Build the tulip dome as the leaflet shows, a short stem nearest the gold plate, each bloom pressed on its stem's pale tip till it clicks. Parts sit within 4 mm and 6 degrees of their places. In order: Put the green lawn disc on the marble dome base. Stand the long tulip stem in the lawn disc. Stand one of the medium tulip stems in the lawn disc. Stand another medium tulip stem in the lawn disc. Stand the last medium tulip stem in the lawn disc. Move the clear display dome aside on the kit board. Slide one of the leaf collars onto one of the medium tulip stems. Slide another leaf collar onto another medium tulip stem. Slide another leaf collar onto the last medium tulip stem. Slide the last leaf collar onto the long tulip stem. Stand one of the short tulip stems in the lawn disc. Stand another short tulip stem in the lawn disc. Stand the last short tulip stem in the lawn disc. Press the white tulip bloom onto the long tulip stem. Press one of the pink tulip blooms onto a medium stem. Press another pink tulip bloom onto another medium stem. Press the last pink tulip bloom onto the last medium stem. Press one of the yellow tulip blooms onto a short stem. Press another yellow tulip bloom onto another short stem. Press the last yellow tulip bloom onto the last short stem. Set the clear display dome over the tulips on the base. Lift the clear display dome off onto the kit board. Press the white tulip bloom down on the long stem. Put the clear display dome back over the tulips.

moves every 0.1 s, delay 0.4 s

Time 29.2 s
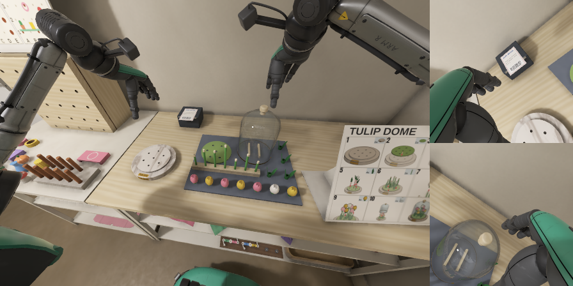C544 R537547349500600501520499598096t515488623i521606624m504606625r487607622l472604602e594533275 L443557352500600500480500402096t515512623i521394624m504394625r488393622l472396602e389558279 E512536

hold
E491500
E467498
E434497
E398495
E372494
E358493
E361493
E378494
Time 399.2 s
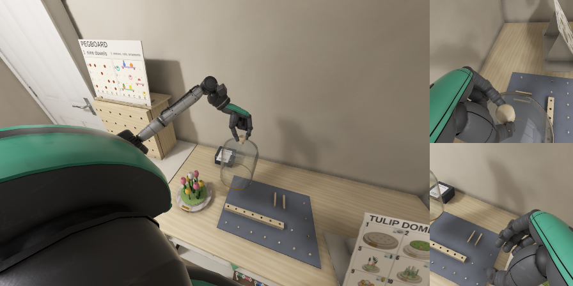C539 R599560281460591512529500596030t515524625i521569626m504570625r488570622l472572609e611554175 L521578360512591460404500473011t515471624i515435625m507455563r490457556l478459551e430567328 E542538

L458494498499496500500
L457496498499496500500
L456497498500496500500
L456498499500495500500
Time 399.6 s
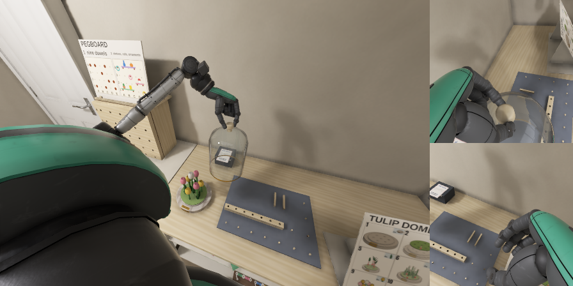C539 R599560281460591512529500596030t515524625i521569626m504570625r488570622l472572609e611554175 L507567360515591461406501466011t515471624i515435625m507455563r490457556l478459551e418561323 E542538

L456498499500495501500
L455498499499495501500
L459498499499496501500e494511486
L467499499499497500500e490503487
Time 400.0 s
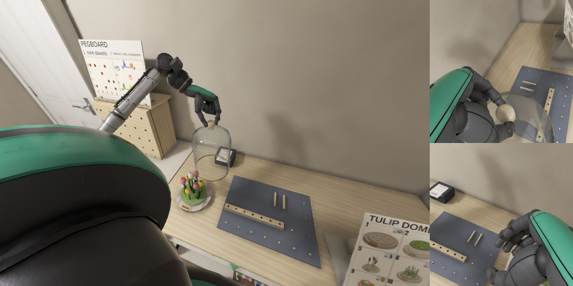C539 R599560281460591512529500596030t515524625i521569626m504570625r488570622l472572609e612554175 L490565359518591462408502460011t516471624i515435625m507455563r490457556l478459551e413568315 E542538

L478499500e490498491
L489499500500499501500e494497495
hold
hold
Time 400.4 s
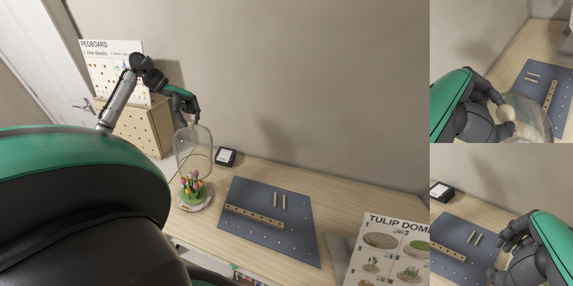C539 R599560281460591512529500596030t515524625i521569626m504570625r488570622l472572609e612554175 L474564358521591463411501453011t516471624i515435625m507455563r490457556l478459551e411573309 E542538

hold
hold
hold
L500509500
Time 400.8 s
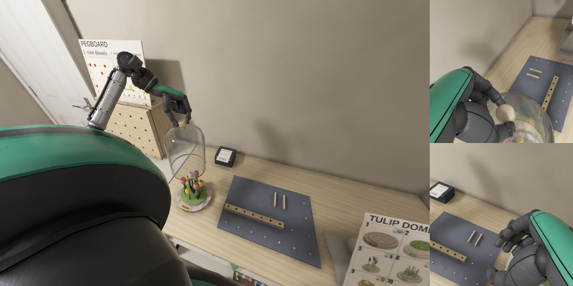C539 R599560281460591512529500596030t515524625i521569626m504570625r488570622l472572609e612554175 L470564358521591463412501452011t516471624i515435625m507455563r490457556l478459551e409573308 E542538

L500520501t503470488
L499530501
L499533501
L499536501
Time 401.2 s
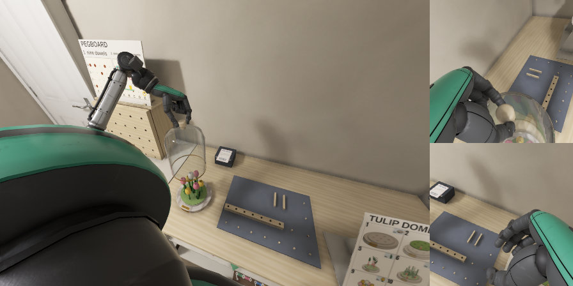C539 R599560281460591512529500596030t515524625i521569626m504570625r488570622l472572609e612554175 L470565358521591463412501452011t516471624i515435625m507455563r490457556l478459551e409573307 E542538

L499536501
L499537501
L499536501501500499500
L499536500
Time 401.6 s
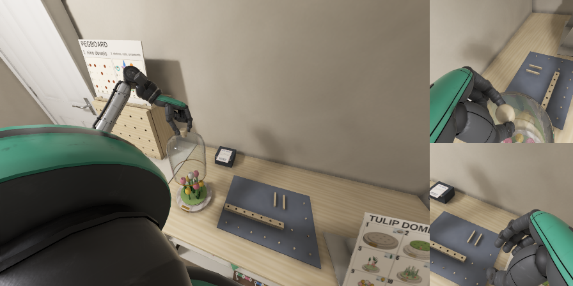C539 R599560281460591512529500596030t515524625i521569626m504570625r488570622l472572609e612554175 L469577359521591463412501452011t515471624i515435625m507455563r490457556l478459551e410579302 E542538

L499536500
L500536500
L500535500
L500530500
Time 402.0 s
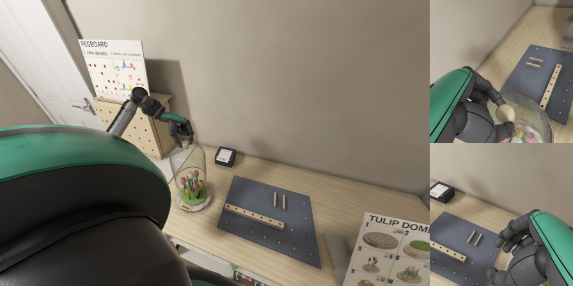C539 R599560281460591512529500596030t515524625i521569626m504570625r488570622l472572609e612554175 L469592359521591463412502452011t515471624i515435625m507455563r490457556l478459551e411585296 E542538

L500524499
L500513500500500501500
hold
hold
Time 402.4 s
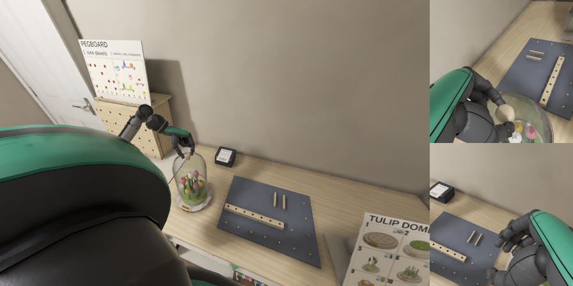C539 R599560281460591512529500596030t515524625i521569626m504570625r488570622l472572609e612554175 L469607359522591463412502453011t515471624i515435625m507455563r490457556l478459551e413589292 E542538

hold
hold
L503500501500500501500
L507502502499500502500e498496506
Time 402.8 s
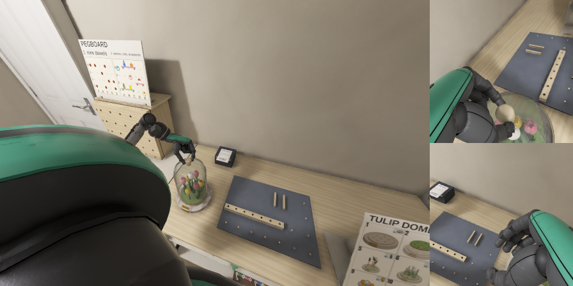C539 R599560281460591512529500596030t515524625i521569626m504570625r488570622l472572609e612554175 L469612359521591463412501453011t515471624i515435625m507455563r490457556l478459551e413590291 E542538

L509503503498500503500
L508504503498500503500
L505505502
L502506500
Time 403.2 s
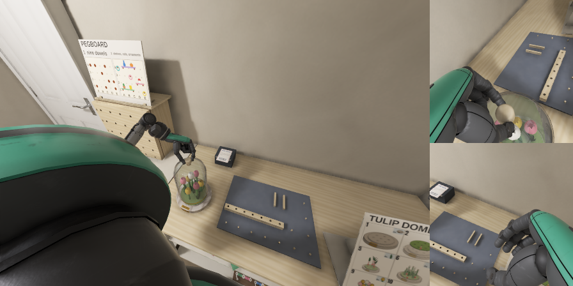C539 R599560281460591512529500596030t515524625i521569626m504570625r488570622l472572609e612554175 L470612360520591463412500453011t515471624i515435625m507455563r490457556l478459551e413589292 E542538

L499505498
L496503498
L495502498501500499500
L495503497
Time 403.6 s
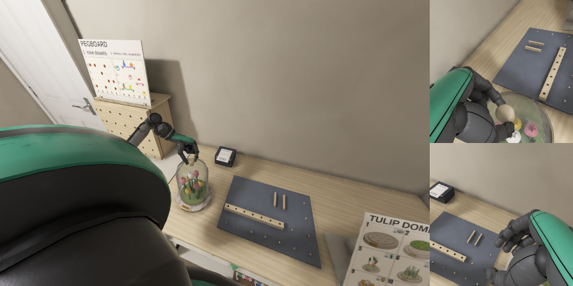C539 R599560281460591512529500596030t515524625i521569626m504570625r488570622l472572609e611554175 L472614360517590461412496453011t514471624i515435625m507455563r490457556l478459551e413588294 E542538

L496504497501500498500
L496503497501500498500
L496503498501500498500
L496502498501500498500
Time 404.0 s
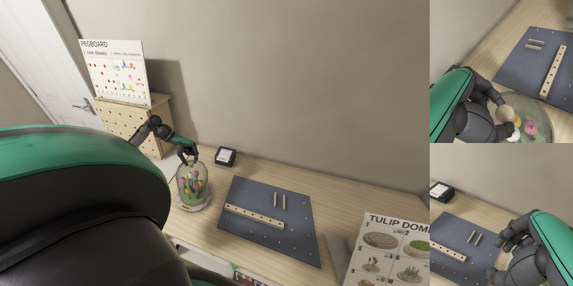C539 R599560281460591512529500596030t515524625i521569626m504570625r488570622l472572609e612554175 L471616360518591462412498453011t514471624i515435625m507455563r490457556l478459551e413589292 E542538

L497502498
hold
Lt505471488i505527489
hold
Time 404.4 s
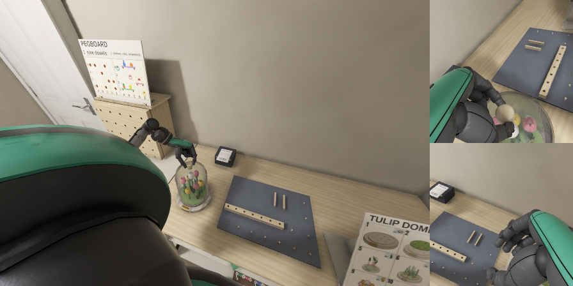C539 R599560281460591512529500596030t515524625i521569626m504570625r488570622l472572609e612554175 L470618359521591463412501453011t514471624i515435625m507455563r490457556l478459551e413590290 E542538

hold
Lt502485496i502515496
Lt500501500i500501500
Li500499500
Lt500502500
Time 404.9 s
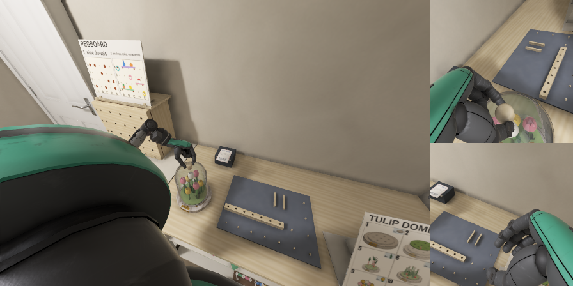C539 R599560281460591512529500596030t515524625i521569626m504570625r488570622l472572609e611554175 L469618359522591463412502452010t515470624i515434625m507455563r490457556l478459551e413590289 E542538

Lt500502500i500499500
Lt500503500i500499500
Lt500509500i500493500m500501504r500500503l500501502
L500498500i500492500m500502507r500501504l501502505
L499491503m500502508r500502507l500501504
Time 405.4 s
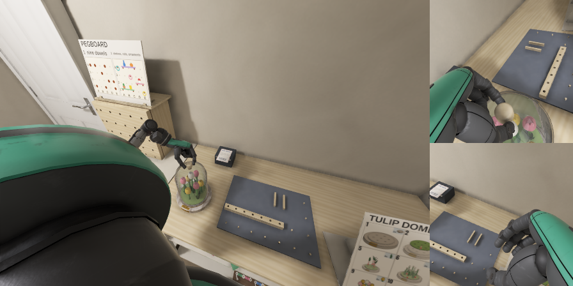C539 R599560281460591512529500596030t515524625i521569626m504570625r488570622l472572609e611554175 L469618359522591463412502452014t515472624i515431625m507455563r490457556l478459551e413590289 E542538

L497481506i500499500m499500506
L495471509i500502500m499499504r500499503l500500502
L494463511m500499503r500500502
L493456514r500500502
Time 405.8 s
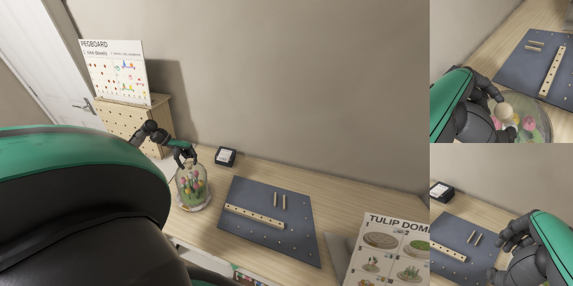C539 R599560281460591512529500596030t515524625i521569626m504570625r488570622l472572609e612554175 L469617359521590463412501453025t514480624i515423625m507457569r490459560l479460555e413590290 E542538

L492456513r500501503l500500502
L494464511r500500502
L496476507r500500501
L498488504l501500501
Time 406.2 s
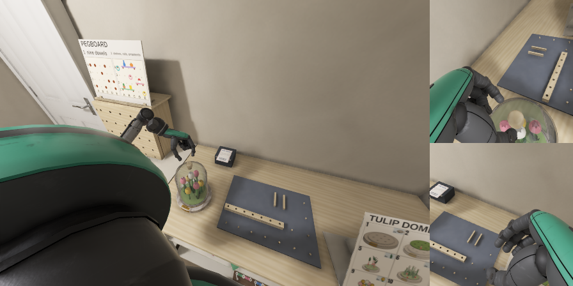C539 R599560281460591512529500596030t515524625i521569626m504570625r488570622l472572609e612554175 L467604363521591463412501453025t514481624i515425625m506457574r490459564l478460557e412586296 E542538

L499496501
hold
Ll500501501
hold
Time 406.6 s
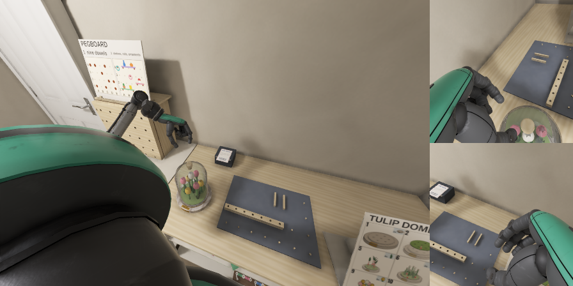C539 R599560281460591512529500596030t515524625i521569626m504570625r488570622l472572609e612554175 L465593367521591463412501452025t514481624i515425625m507456574r490459566l478460559e411581301 E542538

hold
hold
hold
hold
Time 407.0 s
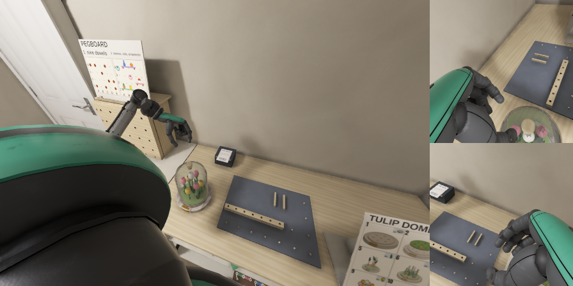C539 R599560281460591512529500596030t515524625i521569626m504570625r488570622l472572609e612554175 L465593367521591463412501453025t514481624i515425625m507456574r490459566l479461560e411581301 E542538

hold
hold
hold
hold
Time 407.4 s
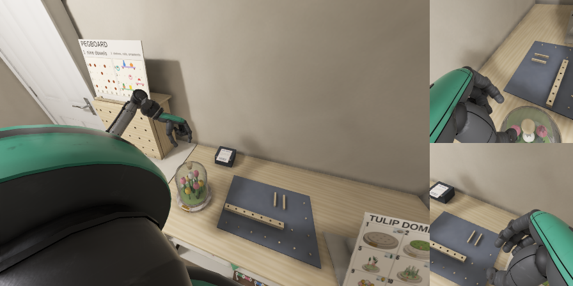C539 R599560281460591512529500596030t515524625i521569626m504570625r488570622l472572609e612554175 L465593367521591463412501453025t514481624i515425625m507456574r490459566l478461560e411581301 E542538

done
